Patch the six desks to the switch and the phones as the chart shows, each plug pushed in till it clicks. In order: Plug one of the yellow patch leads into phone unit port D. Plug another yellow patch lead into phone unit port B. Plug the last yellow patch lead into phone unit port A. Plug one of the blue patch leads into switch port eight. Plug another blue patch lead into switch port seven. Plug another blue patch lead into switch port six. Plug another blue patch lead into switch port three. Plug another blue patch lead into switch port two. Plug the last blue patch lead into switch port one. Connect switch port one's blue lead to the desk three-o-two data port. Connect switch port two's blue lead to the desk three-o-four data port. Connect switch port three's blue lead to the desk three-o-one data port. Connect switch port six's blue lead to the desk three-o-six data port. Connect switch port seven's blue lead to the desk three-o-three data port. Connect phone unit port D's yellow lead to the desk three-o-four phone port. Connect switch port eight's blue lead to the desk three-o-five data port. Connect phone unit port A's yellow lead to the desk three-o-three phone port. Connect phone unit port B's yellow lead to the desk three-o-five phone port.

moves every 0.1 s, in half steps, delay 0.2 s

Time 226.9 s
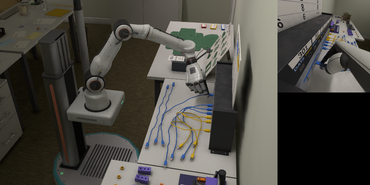C533 R594763641546588488475500403000t520558677i523580679m509564589r486560580l469559572e474670667

R498498499t503514495i503483494m500499503r500499502l501499502
Rt502501498i501496497m500499505r500499505l501498504
Rt501492500i500505499m499498513r500497512l501497510
R500498500t501491500i500506499m499499508l500498506
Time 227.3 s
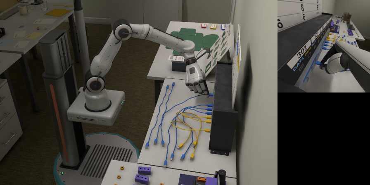C533 R594763641547587488476500403000t520557677i523579679m509564590r486560580l469559573e473670667

Rt500491501i499506500
Rt500496500i499504500m500500503r500500503l500500502
Ri499501500m500500503r500500502
Rt500501500m500500503l501500502
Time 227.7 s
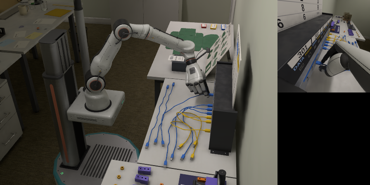C533 R594763641547587488476500403004t521548677i523584678m509563601r486557592l469556581e473670667

Rm500500502l501500502
Rm500499502
hold
Rm500500501l500500501
R497496498
R488482500
